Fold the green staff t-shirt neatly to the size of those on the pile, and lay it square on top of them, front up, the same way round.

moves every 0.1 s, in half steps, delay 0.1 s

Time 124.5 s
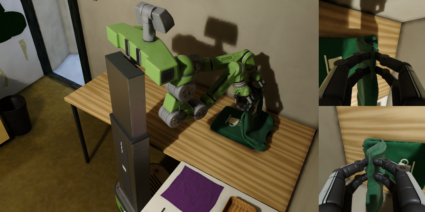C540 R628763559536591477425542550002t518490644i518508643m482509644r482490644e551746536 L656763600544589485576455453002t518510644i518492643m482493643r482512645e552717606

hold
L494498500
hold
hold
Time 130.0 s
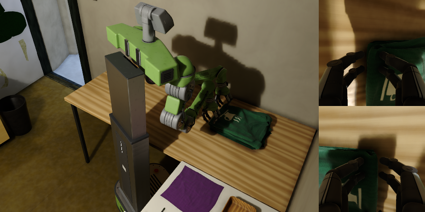C540 R587813587519597488419522555033t518476647i518525647m482524647r482476647e534769532 L615813629522596485580473446032t518524647i518476647m482476647r482524646e526753617

R484480509501500504500t500494500i500506500m500506500r500494500 L482482508501500502500t500506500i500493500m500494500r500506500
R485470507501500502500t500498500i500502500m500502500r500498500 L486468509t500502500i500498500m500498500r500502500
R489454506497500497500t500493500i500507500m500507500r500493500 L489452506499500498500t500507500i500494500m500493500r500507500
R490440503496500493500t500498500i500502500m500502500r500498500 L493438504499500496500t500502500i500498500m500498500r500502500
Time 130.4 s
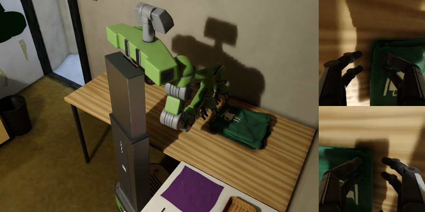C540 R584810589516598489419520555041t518471647i518528647m482528647r482472647e534767533 L612810630521597485580474446041t518528647i518471647m482472647r482528647e524753618

R498426501493500490500t500493500i500507500m500507500r500493500e501450510 L497426499496502495500t500506500i500493500m500493500r500507500e502494506
R503422495491500486500t500498500i500502500m500502500r500498500e502466508 L505420494494500494500t500502500i500498500m500498500r500502500e506488506
R510422493489500485500t500493500i500507500m500507500r500493500 L512422490493500492500t500507500i500493500m500493500r500507500
R514428491489500485500t500498500i500502500m500502500r500497500 L515430489493500492500t500502500i500498500m500498500r500502500
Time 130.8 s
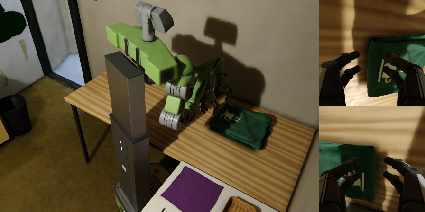C540 R584795589524596484421528554053t518465647i518534647m482534647r482466647e534760535 L612795631525595483579469447052t518534647i518466647m482466647r482534647e524752619

R515440489489500487500t500494500i500507500m500507500r500492500 L515440489496500493500t500506500i500493500m500493500r500507500
R513456488492500488500t500491500i500510500m500510500r500490500 L513454489496500495500t500510500i500489500m500489500r500511500
R508476491m500510500 L508472491i500490500m500490500
R501490497r500494500
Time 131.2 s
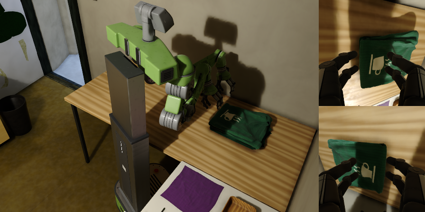C540 R587782587533592478424540551066t518459647i518541647m482541647r482459647e534752537 L615782629530593480577464448066t518541647i518459647m482460647r482540647e526748619

hold
hold
Ri500501500 L483500505502500499500i500499500m500499500r500501500
L465498509504500501500t500501500r500501500
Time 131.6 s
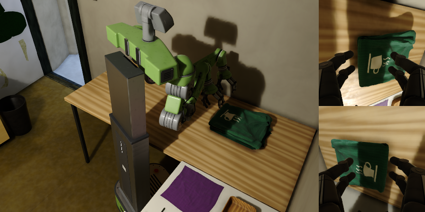C540 R588781587534591477424540551077t518454647i518546647m482547647r482453647e534751537 L616781628530593479577463448077t518547647i518453647m482453647r482547647e527747619

L452498513507500502500i500499500m500499500
L446498515507500502500t500501500i500499500m500498500r500501500
L440498517507498502500r500501500
L436498518508498504500t500501500i500498500r500502500
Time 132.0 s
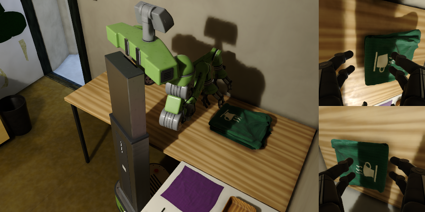C540 R588781587534591477424540551077t518454647i518547647m482547647r482453647e534751537 L607781631530594483577466447079t518548647i518453647m482453647r482547647e520751619

L433498519510500505500
L429500520510500505500t500502500i500498500m500499500r500502500
L425500522510498505500
L422498520510498505500m500498500
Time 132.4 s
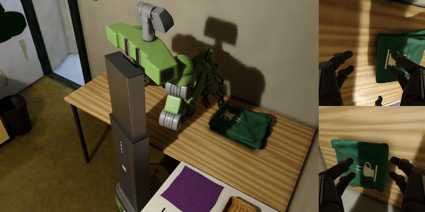C540 R588781587534591477424540551077t518454647i518547647m482547647r482453647e534751537 L594781636528595490578471445082t518549647i518451647m482451647r482549647e510754617

L421498521512500505500i500499500r500501500
L421498523512500505500t500501500i500498500m500498500r500502500
L421498523510498505500
L423500522510498505500t500502500
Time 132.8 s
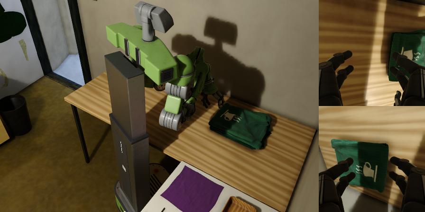C540 R588781587534591477424540551077t518454647i518547647m482547647r482453647e534751537 L577781641526596497579477444084t518550647i518450647m482450647r482550647e498756614

L425500522510498505500m500499500
L427500521510498505500i500499500r500501500
L429500520510500505500m500499500
L435500519509500503500t500501500i500498500m500498500r500502500
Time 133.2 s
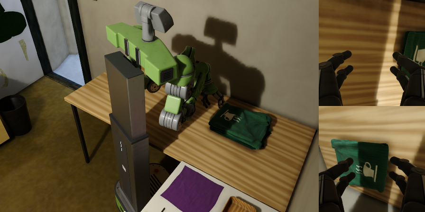C540 R588781587534591477424541551077t518454647i518547647m482547647r482453647e534751537 L562780646524597504581483444087t518552647i518449647m482449647r482551647e487757611

L440498517509498503500r500501500
L444498516508498504500r500501500
L452500513508500504500
L460500513
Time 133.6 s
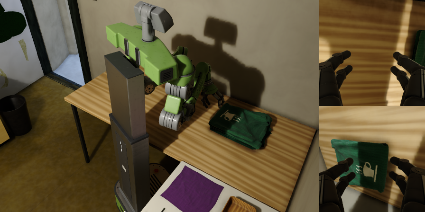C540 R588781587534591477424541551077t518454647i518547647m482547647r482453647e534751537 L549780650522597511581487443089t518552647i518447647m482447647r482552647e478757607

L477498505503500503500
hold
L499500498
hold
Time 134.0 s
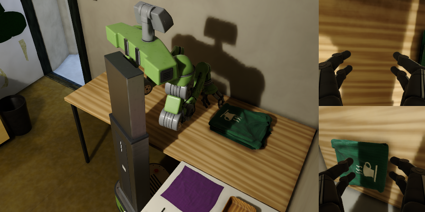C540 R588781587534591477424541551077t518454647i518547647m482547647r482453647e534751537 L544780652521597513582490443089t518552647i518447647m482447647r482552647e475757605

hold
hold
hold
L499500496
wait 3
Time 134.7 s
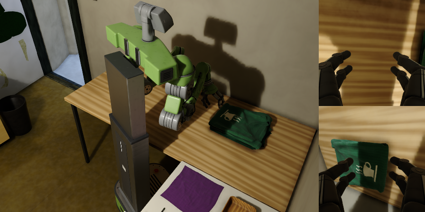C540 R588781587534591477424541551077t518454647i518547647m482547647r482453647e534751537 L544781652521597513582491443089t518552647i518447647m482447647r482552647e475757605

B500500503
B502501514
L497498499 B504503529
B506504544
B507505556
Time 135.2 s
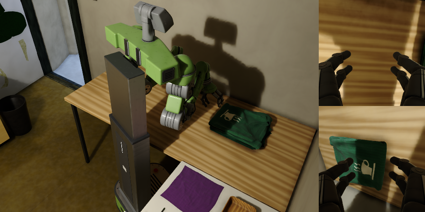C540 R587781590534591478423540549077t518453647i518547647m482547647r482453647e535751540 L541780653520597514583491445089t518552647i518447647m482447647r482552647e474757605

B508506566
B508507572
B509507574
B509507573
